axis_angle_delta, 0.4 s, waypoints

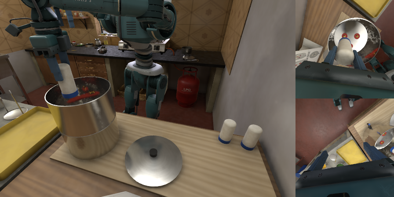R 405 -99 475, 0 0 -100, 0 100 0, 110. L 584 220 362, 1 0 -100, -75 -66 0, 47. Base. Camera 730 724 542, -62 -57 -53, -67 74 -2

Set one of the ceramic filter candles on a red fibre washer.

left position: 0.1 0.0 -7.4; rotation: -0.32 -0.94 0.07 0.1; gripper: 3.6
base: 0.0 0.0 0.0
